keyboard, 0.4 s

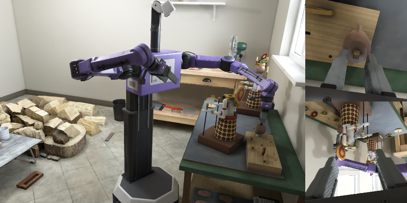R 91 293 1113, 66 62 44, -64 14 76, 61. L 678 587 1344, -1 100 0, 31 0 95, 30. Base. Camera 750, 1 34 94, 100 -3 0

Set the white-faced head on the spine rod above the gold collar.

L> d1 f12 s1
